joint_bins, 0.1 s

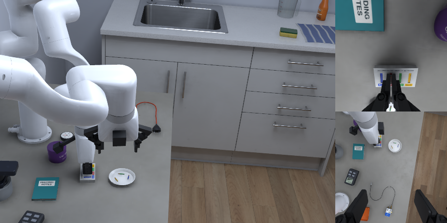R joints 30 -26 -8 135 17 65 -79, 383 -138 1089, -1 35 -94, 100 8 1, 89. L joints 58 -3 -11 158 -2 25 -127, 280 88 839, 0 0 -100, -7 100 0, 3. Camera 401 -1117 1787, 9 85 -51, 100 -7 7

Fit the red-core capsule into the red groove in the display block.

128 128 128 128 128 128 128 255 128 128 128 128 128 127 128 36
